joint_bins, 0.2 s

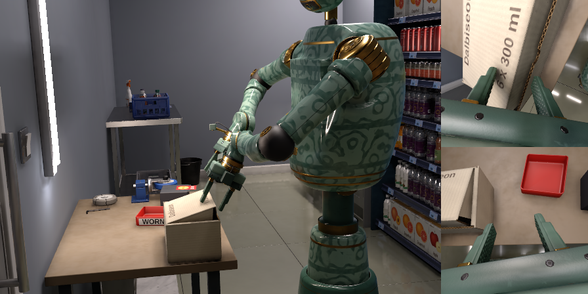R joints 41 76 -87 130 19 -59 98, 358 -304 995, 63 7 -77, 11 -99 0, 60. L joints 52 6 -94 92 52 -101 31, 398 -43 952, 48 -3 -87, -87 4 -48, 55. Torso joints 499. Base. Camera 651 1542 1417, -17 -97 -18, -98 18 -4

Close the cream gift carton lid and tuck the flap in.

128 128 128 128 128 128 128 139 123 127 124 121 120 138 126 123 128 128 128 128
